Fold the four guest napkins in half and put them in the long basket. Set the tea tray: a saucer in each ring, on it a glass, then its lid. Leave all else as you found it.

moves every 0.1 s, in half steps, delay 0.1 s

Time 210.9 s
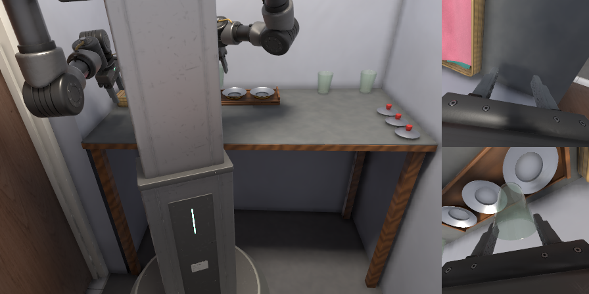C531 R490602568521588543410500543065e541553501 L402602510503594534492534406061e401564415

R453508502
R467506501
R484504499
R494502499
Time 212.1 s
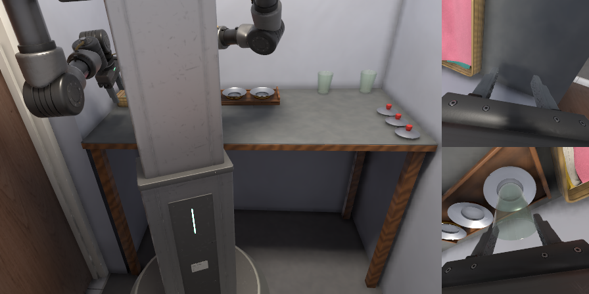C531 R481609568520588542410500543065e535553502 L402602510503594534492534406061e401564415

R500500500
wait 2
R500500500
R500504500
R500506498
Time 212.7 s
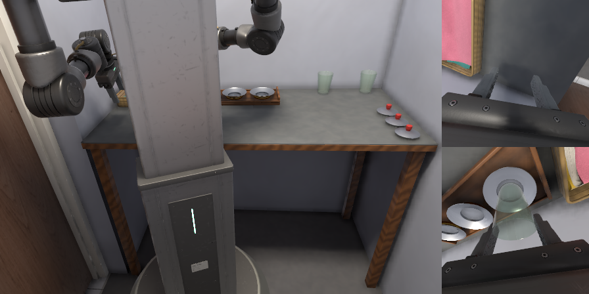C531 R481609568520588542410500543065e534553502 L402602510503594534492534406061e401564415

R500506498
R500506500
R500506500
R500506500
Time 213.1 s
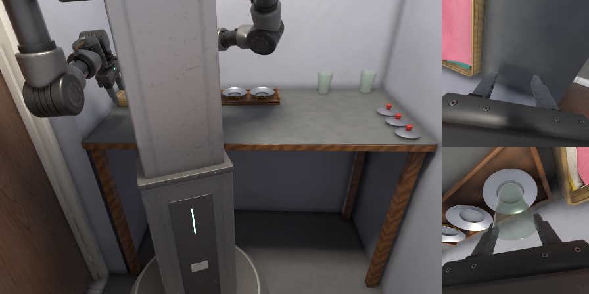C531 R481611568520588542410500543065e534553502 L402602510503594534492534406061e401564415

R500504498
R500506498
R500506498
R500506500
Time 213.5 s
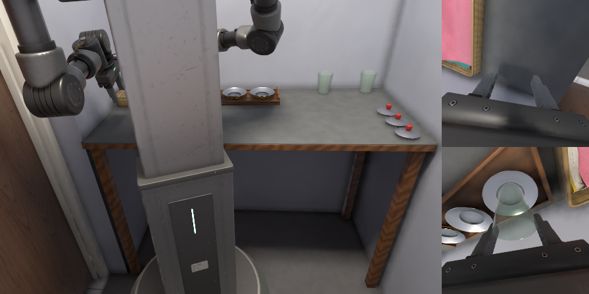C531 R481612568520588542410500543065e534553502 L402602510503594534492534406061e401564415

R500498500
hold
hold
hold
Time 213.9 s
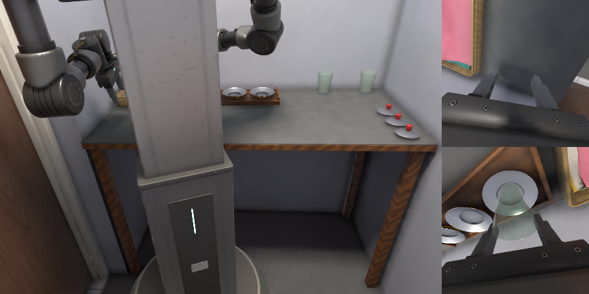C531 R481612568520588542410500543065e534553502 L402602510503594534492534406061e401564415

hold
hold
R500498500500500500520
hold
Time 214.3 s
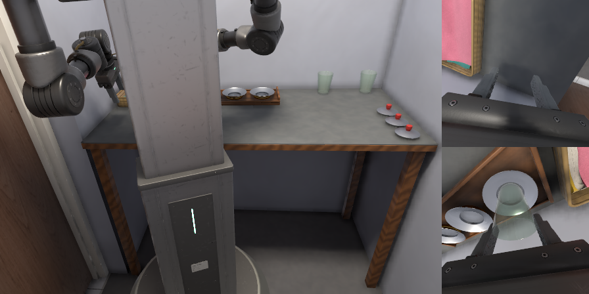C531 R481612568520588542410500543065e534553502 L402602510503594534492534406061e401564415

hold
hold
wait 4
R500502500
hold
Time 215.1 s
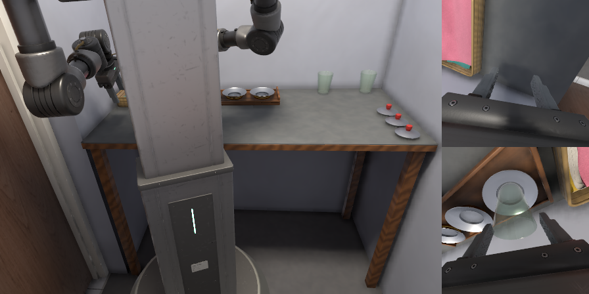C531 R481611568520588542410500543085e534553502 L402602510503594534492534406061e401564415

hold
hold
R497488495
R496474489
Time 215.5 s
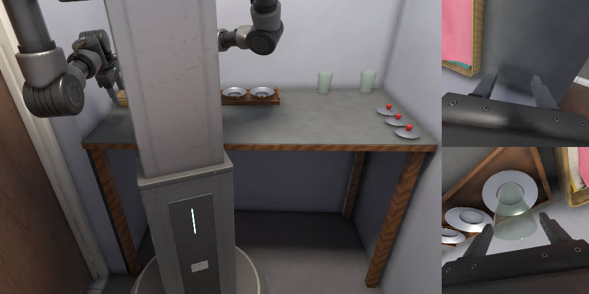C531 R481612568520588542410500543085e534553502 L402602510503594534492534406061e401564415

R492462483
R492456479
R490452480
R496454480
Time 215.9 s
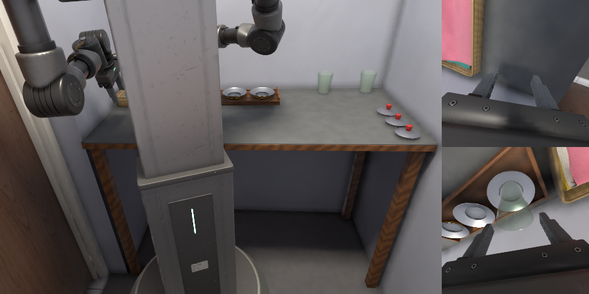C531 R479604565520588542410500543085e535553502 L402602510503594534492534406061e401564415

R523460483
R558470486
R592484493
R608496498
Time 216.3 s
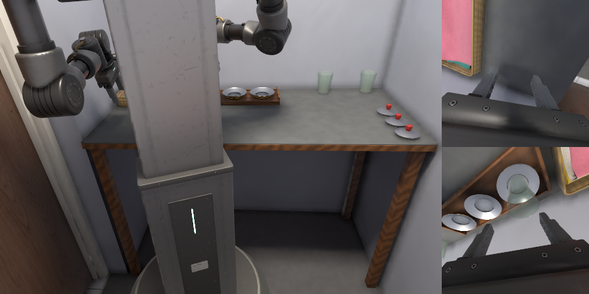C531 R488597562520588542410500543085e544553499 L402602510503594534492534406061e401564415

R615502500
R615504500
R613502501
R615504500
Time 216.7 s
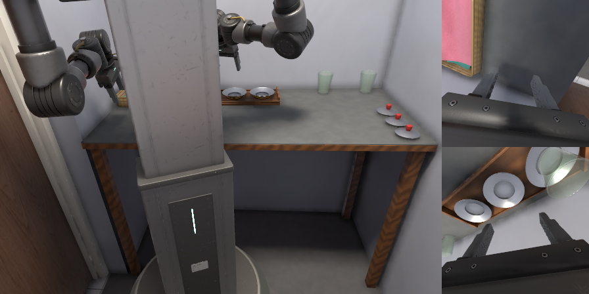C531 R507597562519589542410499543085e554554490 L402602510503594534491534406061e401564415

R613502501
R613504501
R613502503
R615502502
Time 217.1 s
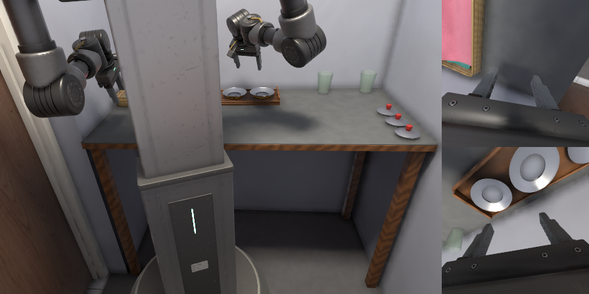C531 R532598562519589542410499543085e556558470 L402602510503594534492534406061e401564415

R613502501
R613504501
R613504503
R615502502502500498500e450510506
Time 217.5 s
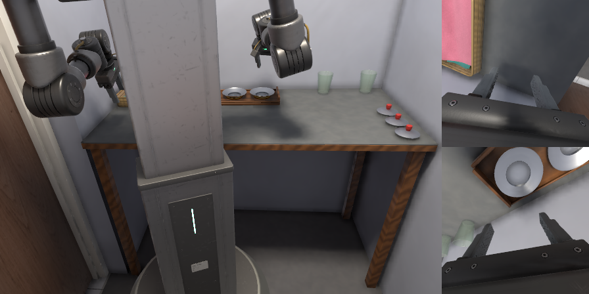C531 R551598562520589542410499543085e547561463 L402602510503594534492534406061e401564415

R613502503
R613502503
R611504503
R613504501
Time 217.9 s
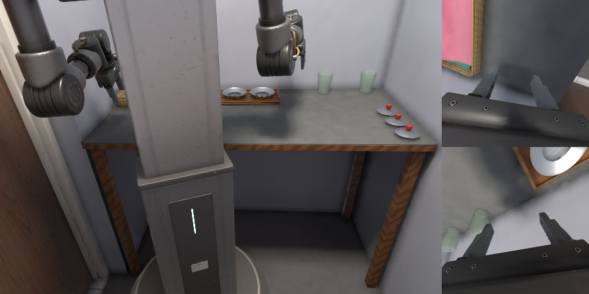C531 R576599562520588543410500543085e537563468 L402602510503594534491534406061e401564415

R611506503
R610508507
R604512509
R594514511
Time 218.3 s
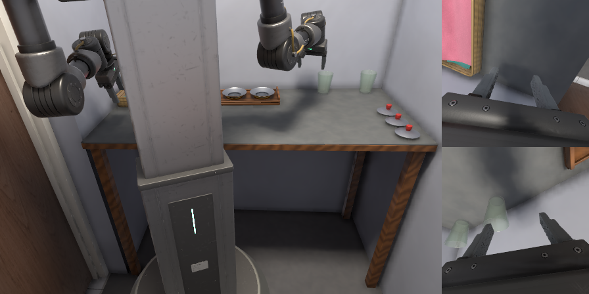C531 R597601563520588543410500543085e544560478 L402602510503594534492534406061e401564415

R572516511
R551514510
R526508505
R509500502
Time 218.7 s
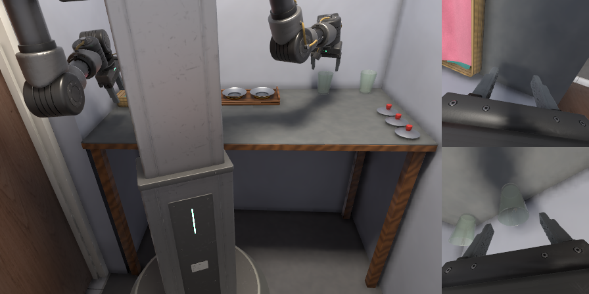C531 R608604565520588543410500543085e552557481 L402602510503594534491534406061e401564415

hold
hold
hold
R503512505
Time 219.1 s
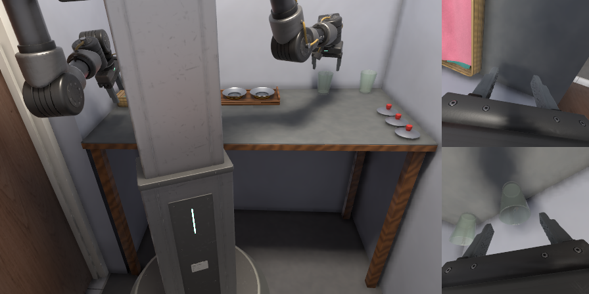C531 R608604565520588543410500543085e552557481 L402602510503594534492534406061e401564415

R504524511498500500496
R508536517
R508540519500500500495
R508540519
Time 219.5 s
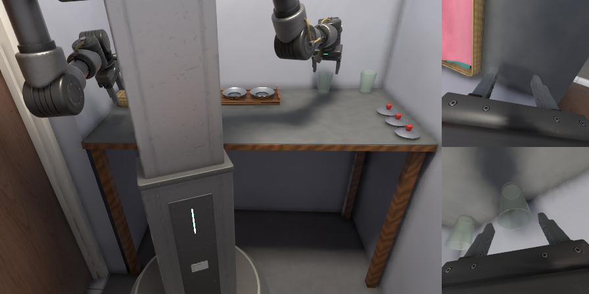C531 R609609568520589542410500543080e554556482 L402602510503594534492534406061e401564415

R508536517
R507528513500502500500
R506520509
R503510505
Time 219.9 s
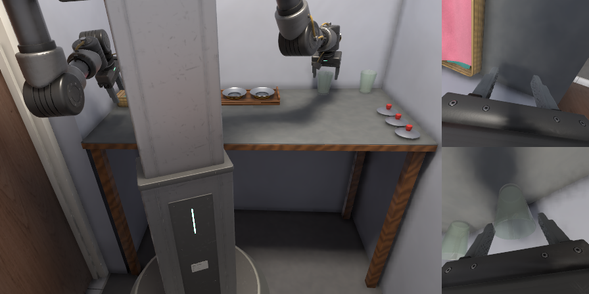C531 R611615571520588542410500544080e557554484 L402602510503594534492534406061e401564415

hold
hold
hold
R500500500500500500496
hold
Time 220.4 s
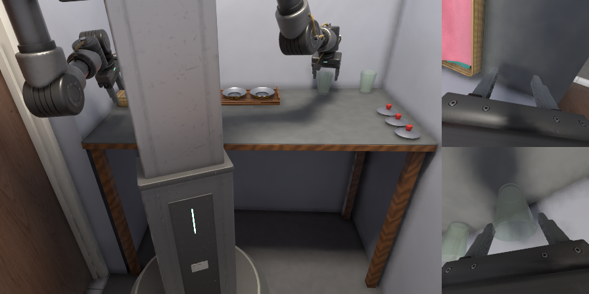C531 R611616571521588542410500544080e558554485 L402602510503594534492534406061e401564415

R500500500
R500500500500500500496
hold
R500500498500500500496
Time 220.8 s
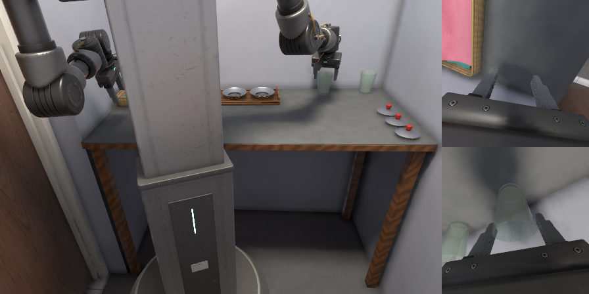C531 R611616571521588542410500544072e558554485 L402602510503594534492534406061e401564415

hold
R500500500500500500496
hold
R500500500500500500496
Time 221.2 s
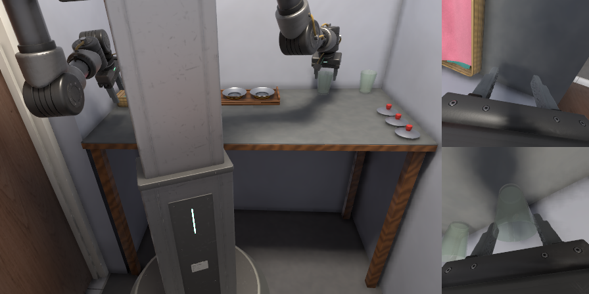C531 R611616571521588542410500544066e558554485 L402602510503594534491534406061e401564415

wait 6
R500492500
R500484498
R500470498
R497462495
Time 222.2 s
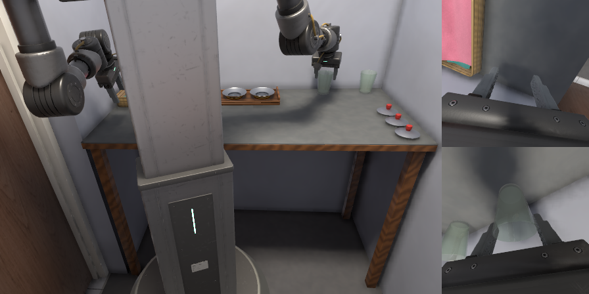C531 R611615571521588542410500544066e558554485 L402602510503594534492534406061e401564415

R490446492
R478438490
R451444492
R427462493
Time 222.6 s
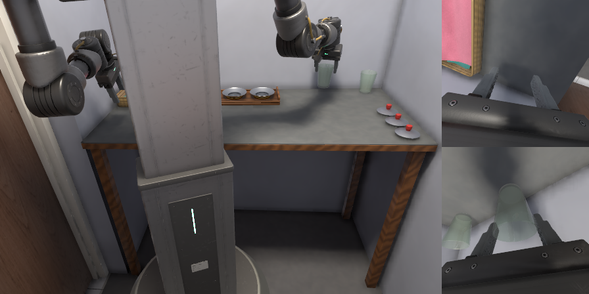C531 R609606570521588542410500544066e555555484 L402602510503594534491534406061e401564415

R409482493
R405492494
R405498496
R405498496
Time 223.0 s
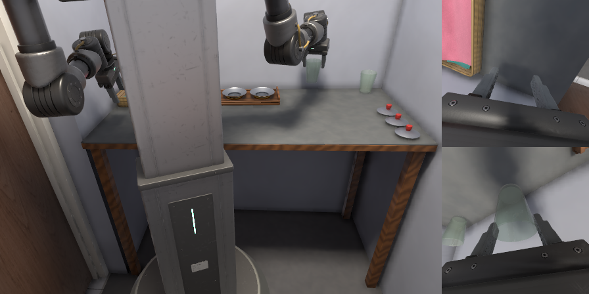C531 R592601568521588542410500544066e543560477 L402602510503594534492534406061e401564415

R403500496
R403500496500498500500
R407498497
R407498495
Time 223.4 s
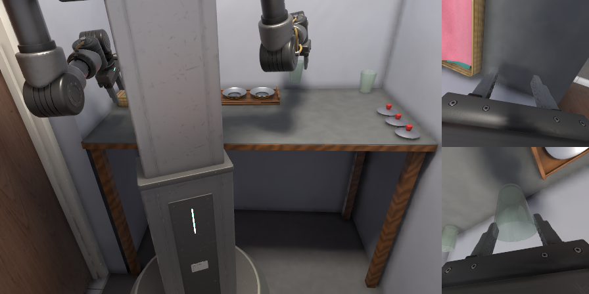C531 R575601567521588542410500544066e541562471 L402602510503594534492534406061e401564415

R405500496
R405498496
R405498496
R405498496
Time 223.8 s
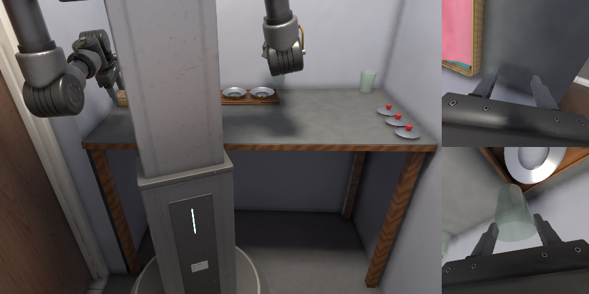C531 R557601567521588542410501543066e544562466 L402602510503594534491534406061e401564415

R403500496
R403500496
R401500496
R405498498
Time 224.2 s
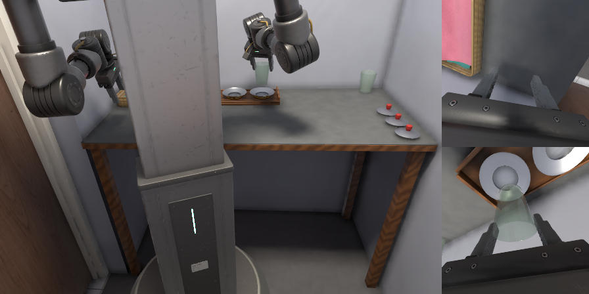C531 R539601566521588542410501543066e553559470 L402602510503594534492534406061e401564415

R409500497
R418504497
R428506499
R439508501
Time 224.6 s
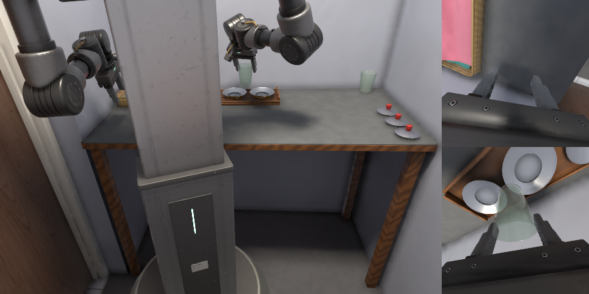C531 R520602565521588542410501543066e556555483 L402602510503594534492534406061e401564415

R456508503
R467508501
R482502502
R492500500
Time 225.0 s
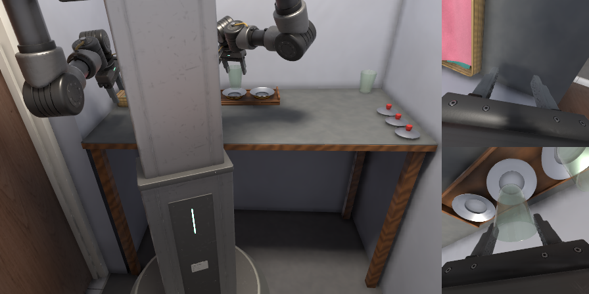C531 R512603565521588542410501543066e554555487 L402602510503594534491534406061e401564415

hold
hold
R500510500
R500522498
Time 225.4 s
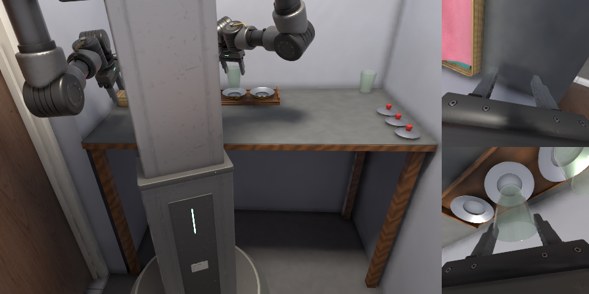C531 R511604565520588542410500543066e554555487 L402602510503594534491534406061e401564415

R500532498500500502500
R500530498
R500520498
hold
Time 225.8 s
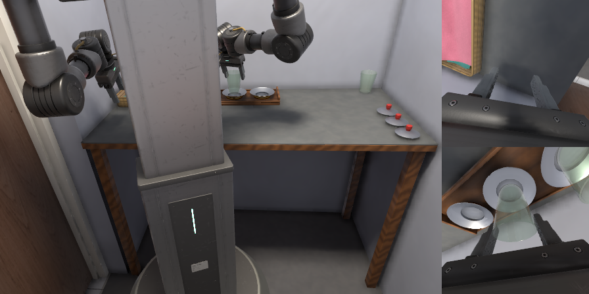C531 R511609565520589542410499543066e552556485 L402602510503594534492534406061e401564415

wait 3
R500502498
R500506500
R500508500
R500506500
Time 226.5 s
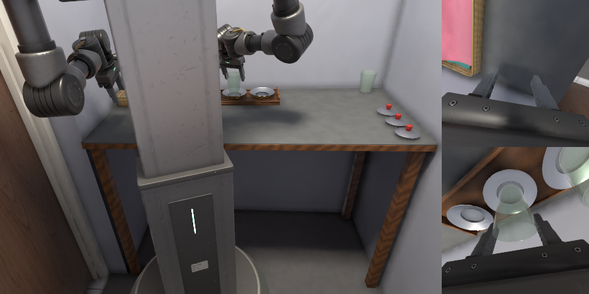C531 R511610565520588542410499543066e552556485 L402602510503594534492534406061e401564415

R500504498
R500506498
R500506500502500498500
R500506500
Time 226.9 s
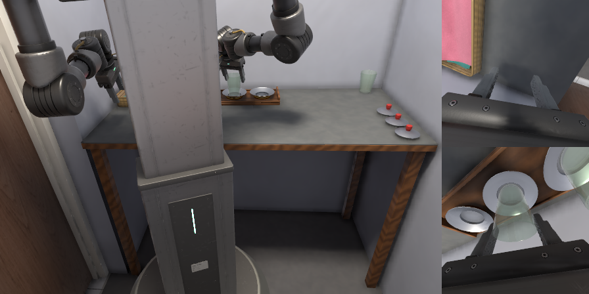C531 R511612565520588542410500543066e552556485 L402602510503594534492534406061e401564415

R500504500
R500508498
R500498500
hold
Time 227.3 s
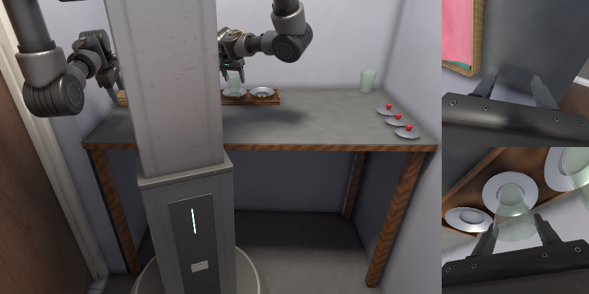C531 R511612565521588543410500543066e552556486 L402602510503594534492534406061e401564415

hold
hold
R500498498
hold
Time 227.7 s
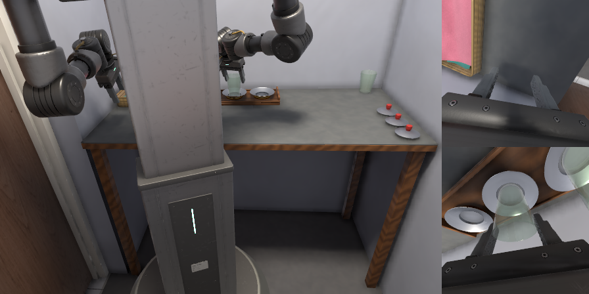C531 R511612566521588543410500543066e552556486 L402602510503594534492534406061e401564415

R500498498500500500519
hold
hold
hold
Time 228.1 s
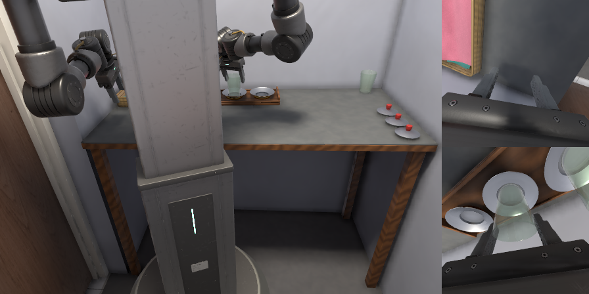C531 R511612565521588543410500543071e552556486 L402602510503594534492534406061e401564415

hold
hold
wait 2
R499488494
R496476489
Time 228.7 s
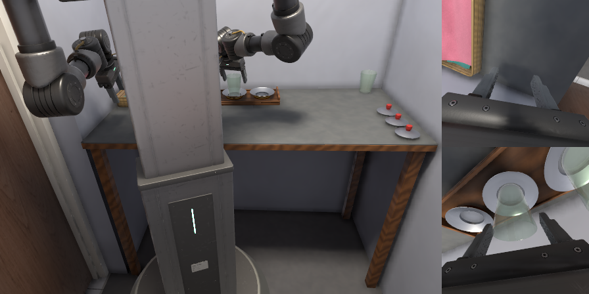C531 R511612565521588543410500543085e552556486 L402602510503594534492534406061e401564415

R492462483
R490456482
R490452480
R494454481
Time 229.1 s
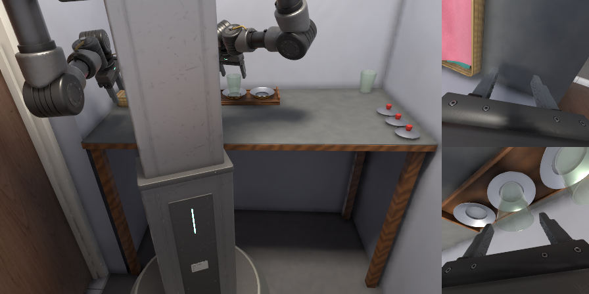C531 R510605562520588543410500543085e556554487 L402602510503594534492534406061e401564415

R523456483
R554464486
R589474493
R606484498
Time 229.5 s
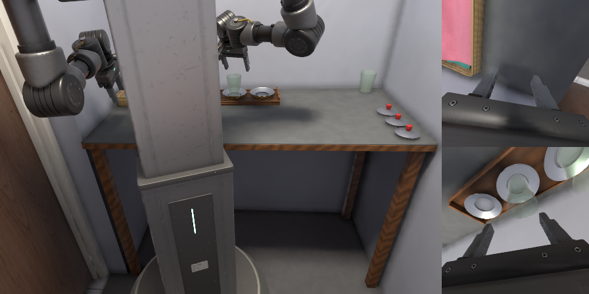C531 R515597559520588543410500543085e561552486 L402602510503594534492534406061e401564415

R615490502
R615490504500500500500
R615490504
R619492503
